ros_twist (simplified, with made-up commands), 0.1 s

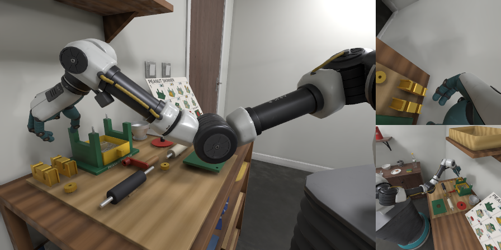R 704 -366 143, 15 -54 -83, 90 43 -12, 36, tips 15 21 125, 24 72 125, 6 72 126, -10 40 66, -22 39 59. Base. Camera 488 129 303, -23 -93 -29, -97 23 2

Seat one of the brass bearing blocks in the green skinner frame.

twist: {linear: {x: 0.083, y: 0.098, z: -0.112}, angular: {x: -0.17, y: 0.11, z: 0.59}}
gripper: {position: 0.035}
thumb: {thumb_x: 0.000, thumb_y: 0.000, thumb_z: 0.000}
index: {index_x: 0.000, index_y: 0.000, index_z: 0.000}
middle: {middle_x: 0.000, middle_y: 0.000, middle_z: 0.000}
ring: {ring_x: 0.000, ring_y: 0.000, ring_z: 0.000}
little: {little_x: 0.000, little_y: 0.000, little_z: 0.000}
cmd_vel: {linear: {x: 0.000, y: 0.000}, angular: {z: 0.00}}
